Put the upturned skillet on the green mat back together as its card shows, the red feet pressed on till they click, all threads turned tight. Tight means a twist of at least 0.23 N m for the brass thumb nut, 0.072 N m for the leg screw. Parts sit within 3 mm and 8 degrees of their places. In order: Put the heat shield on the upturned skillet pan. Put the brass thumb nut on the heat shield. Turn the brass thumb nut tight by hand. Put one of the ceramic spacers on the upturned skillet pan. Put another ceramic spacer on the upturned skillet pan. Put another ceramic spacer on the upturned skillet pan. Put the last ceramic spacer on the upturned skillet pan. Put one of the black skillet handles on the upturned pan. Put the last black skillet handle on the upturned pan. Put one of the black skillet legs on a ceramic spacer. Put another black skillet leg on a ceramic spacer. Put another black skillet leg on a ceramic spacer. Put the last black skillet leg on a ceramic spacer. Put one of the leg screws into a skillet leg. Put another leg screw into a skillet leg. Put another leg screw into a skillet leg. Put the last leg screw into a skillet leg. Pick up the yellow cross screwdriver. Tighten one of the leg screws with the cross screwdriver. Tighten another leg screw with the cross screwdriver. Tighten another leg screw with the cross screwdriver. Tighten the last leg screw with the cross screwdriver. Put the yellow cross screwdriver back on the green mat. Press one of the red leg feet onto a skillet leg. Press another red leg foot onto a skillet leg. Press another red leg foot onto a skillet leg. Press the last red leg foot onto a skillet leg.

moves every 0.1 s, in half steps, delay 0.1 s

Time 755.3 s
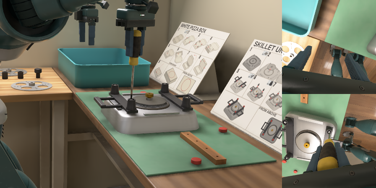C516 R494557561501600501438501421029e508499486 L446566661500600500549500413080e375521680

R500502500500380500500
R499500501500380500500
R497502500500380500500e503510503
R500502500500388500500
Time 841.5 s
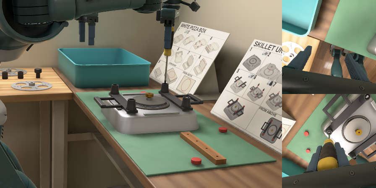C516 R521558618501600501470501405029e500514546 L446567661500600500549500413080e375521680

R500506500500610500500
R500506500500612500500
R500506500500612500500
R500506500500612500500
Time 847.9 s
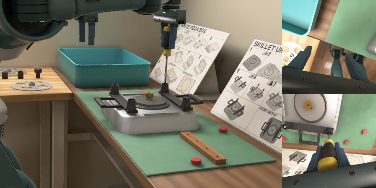C516 R521558617500600500444500583029e500515546 L446566661500600500549500413080e375520680

R500506500500622500500
R500506500500622500500
R499506501499622499500
R500506503500622500500
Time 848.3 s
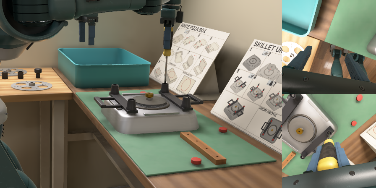C516 R521558618500600500530500596029e500515546 L446566661500600500549500413080e375520680

R501506501500622500500
R501506501500624500500
R501504501500616500500
R500498500500572500500
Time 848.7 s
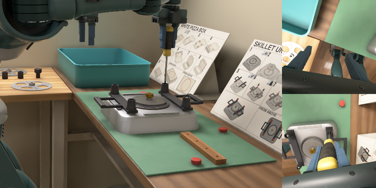C516 R521558618500600500593500536029e500515546 L446566661500600500549500413080e375520680

R500490500500518500500
R500490500500456500500
R500496500500408500500
R501500499500386500500
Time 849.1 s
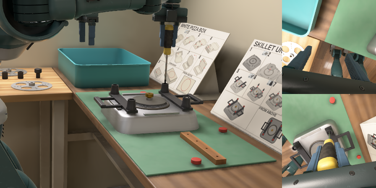C516 R521557618500600500598500521029e500515546 L446567661500600500549500413080e375520680

R501500499500380500500
R500500497500380500500
R499500499500380500500
R501498499500380500500
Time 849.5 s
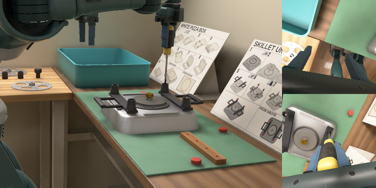C516 R521557618500600500548500588029e500514546 L446566661500600500549500413080e375520680

R500498500500382500500
R500500500500380500500
R500500500501378499500
R503500500501380499500
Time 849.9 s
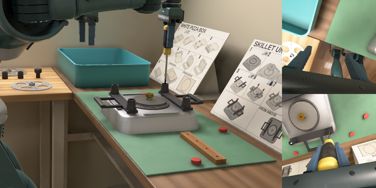C516 R521557617500600500461500592029e500514546 L446567661500600500549500413080e375520680

R503498500500380500500
R501500501500380500500
R499500501500380500500
R500500500500380500500
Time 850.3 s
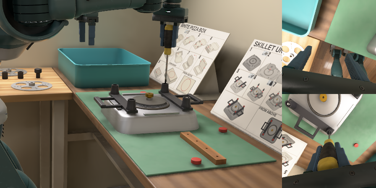C516 R521557618501600501404501527029e500514546 L446567661500600500549500413080e375520680

R501498501500380500500
R501500501500380500500
R499500501500380500500
R499502501500380500500
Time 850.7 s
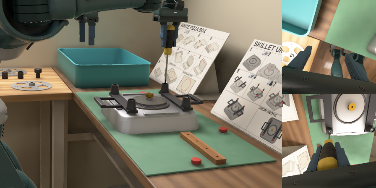C516 R521557618500600501418501442029e500514546 L446567661500600500549500413080e375520680

R500502500500380500500
R500502500500380500500
R499502501500388500500
R499506501500430500500
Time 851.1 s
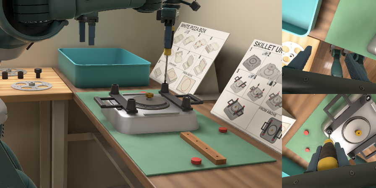C516 R521558618500600501493501400029e500514546 L446567661500600500549500413080e375520680

R500508500500482500500
R500508500500544500500
R500508500500584500500
R501506501500566500500
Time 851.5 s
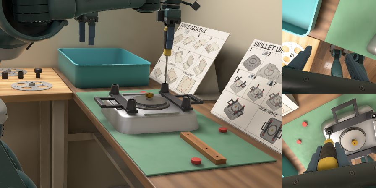C516 R521558618501600500511500401029e500514546 L446566661500600500549500413080e375520680

R501506501501528501500
hold
hold
R500506500500546500500
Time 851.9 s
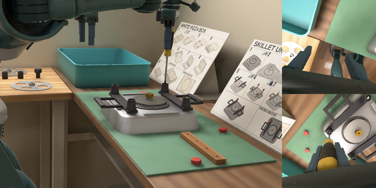C516 R521558618501600500482500402029e500514546 L446566661500600500549500413080e375520680

R500506500500592500500e501512499
R501506499500610500500
R501506499501610501500
R501506499501610501500
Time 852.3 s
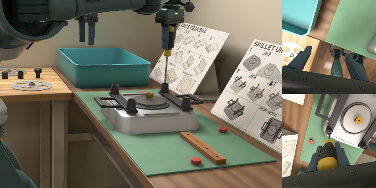C516 R521558618501600500435500424029e500515546 L446567661500600500549500413080e375520680

R500506500500612500500
R500506500500612500500
R500506500500612500500
R500506500500612500500
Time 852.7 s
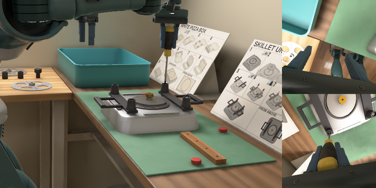C516 R521558618500600500400500494029e500515546 L446566661500600500549500413080e375520680

R500506500500612500500
R500506500501612499500
R500506500501612499500
R500506500500612500500
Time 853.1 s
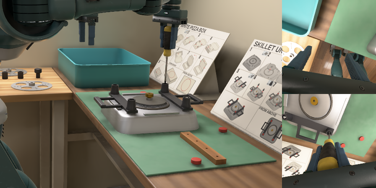C516 R521558617500600500428500569029e500515546 L446566661500600500549500413080e375520680

R500506500500612500500
R499506501500610500500
R501506501500610500500
R501506501500612500500
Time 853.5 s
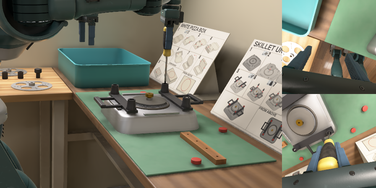C516 R521558617500600500500500600029e500515546 L446566661500600500549500413080e375520680

R501506501500612500500
R500506500500610500500
R501506501500612500500
R501506501500612500500
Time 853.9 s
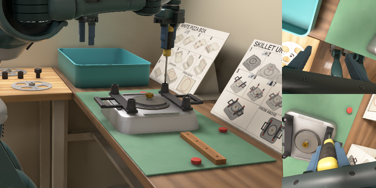C516 R521558618500600500573500568029e500516546 L446566661500600500549500413080e375520680

R501504501500604500500
R500498500500566500500
R500490500500518500500
R500490500500456500500
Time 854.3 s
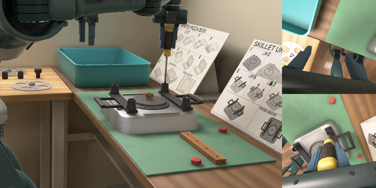C516 R521558618500600500600500508029e500516546 L446567661500600500549500413080e375520680

R500496500500406500500
R499500499500386500500
R500500497500382500500
R501500499500380500500
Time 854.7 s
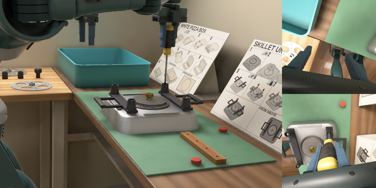C516 R521557618500600500581500559029e500515546 L446567661500600500549500413080e375520680

R501500499500380500500
R500500500499380499500
R501500499501380499500
R500498500500380500500
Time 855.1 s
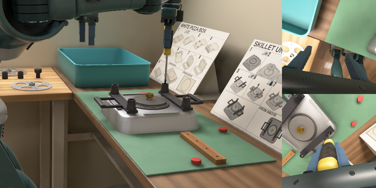C516 R521557617500600500505500600029e500514546 L446567661500600500549500413080e375520680

R501498499500380500500
R501500501500380500500
R501500501500380500500
R501500501500378500500
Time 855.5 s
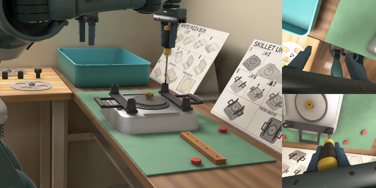C516 R521557617501600500426500567029e500514546 L446567661500600500549500413080e375520680

R500498500500380500500
R500498500500380500500
R501500501500380500500
R501500501500380500500
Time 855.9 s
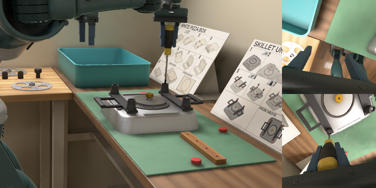C516 R521557618501600500401501484029e500514546 L446567661500600500549500413080e375520680

R499500501500380500500
R499500501500380500500
R500502500500380500500
R500502500500380500500
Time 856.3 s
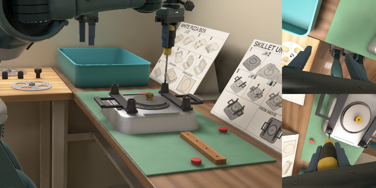C516 R521557618501600501451501413029e500514546 L446567661500600500549500413080e375520680

R500502500500388500500
R499506501500430500500
R499510501500482500500
R500508500500544500500
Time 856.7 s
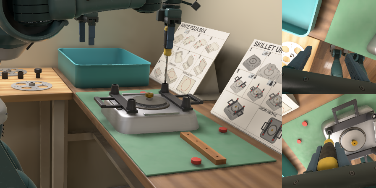C516 R521558618500600501523501403029e500514546 L446567661500600500549500413080e375520680

R501508501500584500500
R501506501500566500500
R500506500500526500500
R500506500501506501500
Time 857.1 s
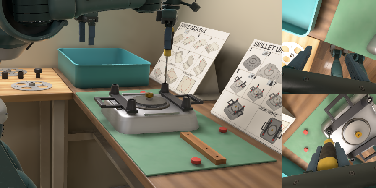C516 R521559618501600500484500401029e500514546 L446566661500600500549500413080e375520680

hold
R501506501500510500500
R501506501500550500500
R501506499500594500500e501512499
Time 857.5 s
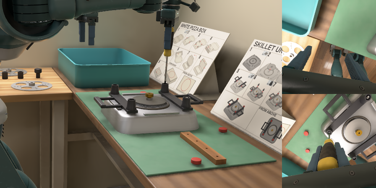C516 R521559618501600500479500402029e500514546 L446566661500600500549500413080e375520680

R501506499501616501500
R501506499501622501500
R500506500500622500500
R500506500500622500500
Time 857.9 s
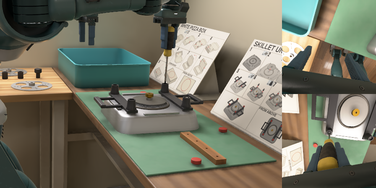C516 R521559618500600500417500444029e500515546 L446566661500600500549500413080e375521680

R500506500500622500500
R500506500500624500500
R500506500500622500500
R500506500501622499500
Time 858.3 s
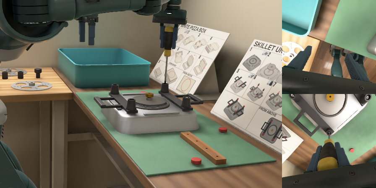C516 R521559618500600500405500531029e500515546 L446566661500600500549500413080e375521680

R500506500501622499500
R500506500500622500500
R501506501500622500500
R500506500500620500500
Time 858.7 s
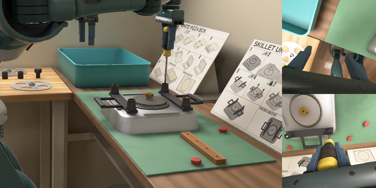C516 R521559617500600500464500593029e500515546 L446566661500600500549500413080e375521680

R500506500500622500500
R501506501500622500500
R500506503500622500500
R500506503499622499500
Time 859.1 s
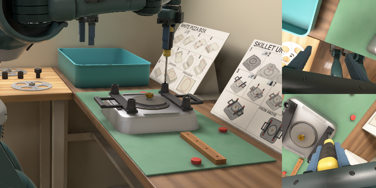C516 R521559618500600500550500586029e500516546 L446566661500600500549500413080e375521680

R501506501500622500500
R503504500500614500500
R501498499500574500500
R500490500500520500500
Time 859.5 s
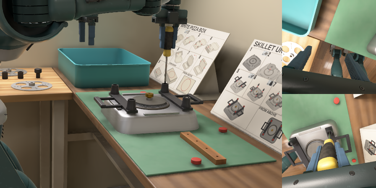C516 R521559618500600500598500518029e500516546 L446566661500600500549500413080e375521680

R500490500500456500500
R499496499500406500500
R501500499500384500500
R501500499500382500500
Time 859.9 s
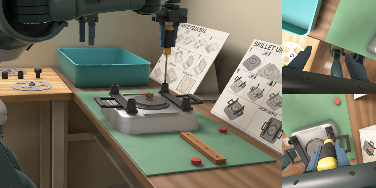C516 R521557618500600500592500540029e500515546 L446566661500600500549500413080e375521680

R500500500500382500500
R501500499500380500500
R501498499500380500500
R501498499500380500500
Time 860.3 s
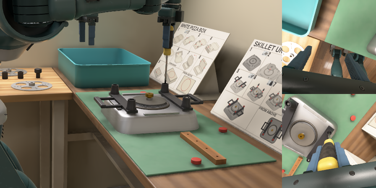C516 R521558618500600500527500596029e500515546 L446566661500600500549500413080e375521680

R500500500500380500500
R500500500500380500500
R500500500500380500500
R503500500500380500500
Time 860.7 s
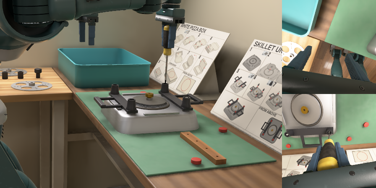C516 R521558618501600500442501581029e500514546 L446567661500600500549500413080e375521680

R501500501500380500500
R500498500500380500500
R500498500500382500500
R501500501500380500500
